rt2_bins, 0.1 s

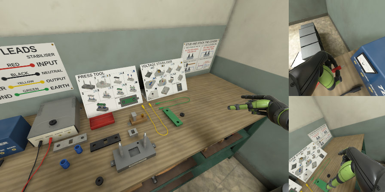R 492 -329 315, 66 56 -50, 65 -76 0, 72, tips 15 -12 123, 15 106 124, 6 43 74, -10 40 66, -21 39 60. L 223 784 38, 55 -10 -83, 41 -83 38, 2, tips 19 -34 106, 19 -57 108, 6 -45 62, -11 -43 55, -22 -42 50. Base. Camera 107 9 603, 80 7 -59, 9 -100 0

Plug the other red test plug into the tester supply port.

0 128 128 128 128 128 128 66 128 128 128 128 128 128 128 128 128 128 128 128 128 128 128 130 128 127 128 128 128 255 128 128 128 128 128 128 128 128 128 128 128 128 128 128 128 128 128 128
